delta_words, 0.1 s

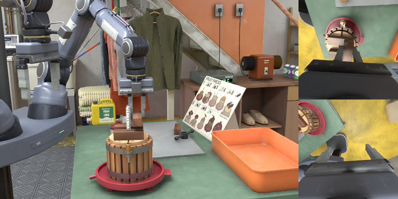R -276 161 859, 0 100 0, -34 0 -94, 110. L -46 298 1129, 0 100 1, 100 0 5, 28. Base. Camera 1314, 0 22 98, 100 2 0

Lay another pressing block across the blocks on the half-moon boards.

R right 0 L down 2 tipaway 0 close 28 B500500500
